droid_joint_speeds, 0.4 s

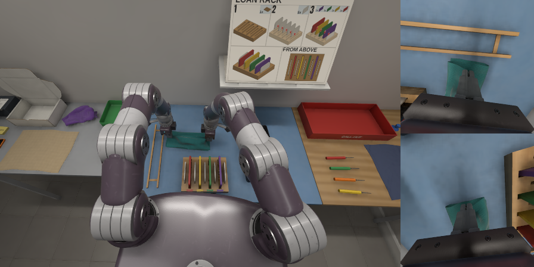R joints -22 75 1 73 0 31 -69, 514 -4 848, 0 1 -100, -100 0 0, 2. L joints 3 60 25 68 0 27 -93, 518 216 850, 1 0 -100, 100 0 1, 2. Torso joints 815. Base. Head 5 57. Camera 14 7 1678, 54 4 -84, 8 -100 0

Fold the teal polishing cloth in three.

[0.01, 0.06, -0.01, -0.07, 0.00, 0.02, -0.01, 1.00, 0.00, 0.05, -0.01, -0.05, 0.00, 0.01, 0.00, 0.99, 0.000, 0.000, 0.000, 0.000, 0.00, 0.00]
